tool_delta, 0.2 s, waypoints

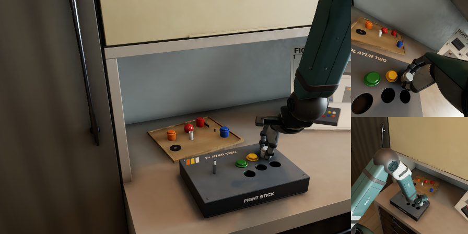R 232 451 724, -15 98 8, 11 -6 99, 24, tips 15 28 124, 23 68 125, 7 67 125. Camera 519, -2 42 91, 100 4 0

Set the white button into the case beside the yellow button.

R500502501503500501485t500506498i500497499m500495499
